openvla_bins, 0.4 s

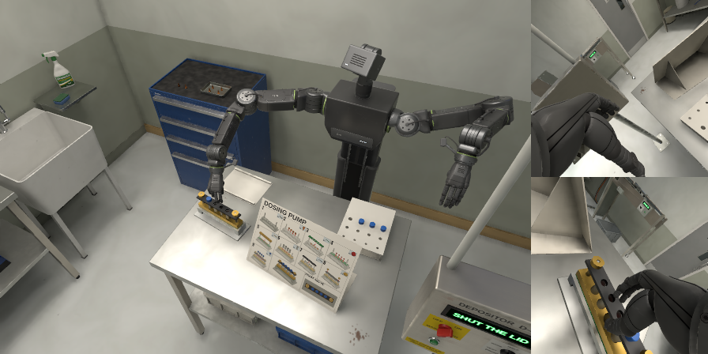R -198 87 1522, 6 68 73, -12 73 -67, 34, tips 12 16 105, 20 62 106, 5 62 105, -8 34 55, -18 32 50. L 603 54 1144, 5 69 72, 50 -65 58, 81, tips 13 10 103, 18 -89 104, 3 -90 105, -11 -90 102, -24 -88 86. Base. Camera 2197, -5 -69 -72

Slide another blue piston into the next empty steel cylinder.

203 137 121 128 126 125 109 128 128 128 128 128 128 128 128 128 128 128 128 128 128 128 128 128 128 128 128 128 255 128 128 128 128 128 128 128 128 128 128 128 128 128 128 128 128 128 128
